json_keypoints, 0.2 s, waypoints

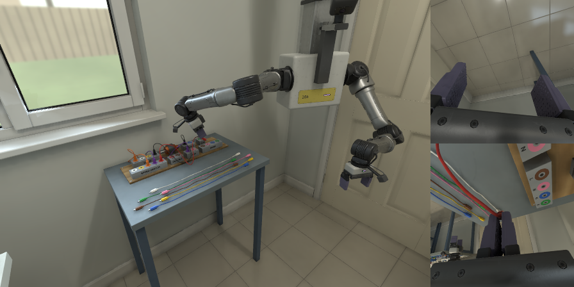R 129 -627 946, -9 40 -91, -98 -19 1, 4. L 449 8 766, 0 0 -100, 0 -100 0, 94. Base. Camera 1133 -693 1371, -90 12 -43, 15 99 -5
{"right": {"points": [139.0, -675.5, 1055.8, 140.8, -625.1, 946.3, 116.7, -629.9, 946.5]}, "left": {"points": [448.6, 8.4, 885.7, 448.6, -48.6, 765.7, 448.6, 65.4, 765.7]}, "base": [0.0, 0.0, 0.000]}

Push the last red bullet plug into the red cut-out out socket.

{"right": {"points": [132.3, -679.7, 1076.0, 139.7, -688.6, 956.1, 119.2, -688.1, 956.6]}, "left": {"points": [448.3, 8.0, 885.3, 448.3, -49.0, 765.3, 448.3, 65.0, 765.3]}, "base": [-0.1, -0.1, 0.000]}
